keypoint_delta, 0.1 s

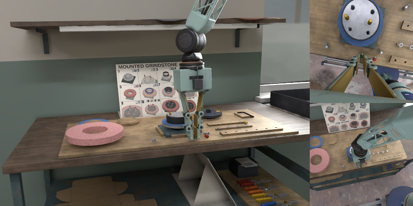R 136 342 1027, 2 100 -7, 97 0 26, 12. Base. Camera 381, -1 21 98, 100 3 0

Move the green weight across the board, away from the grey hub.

R509489501509500507486500496 B500500500
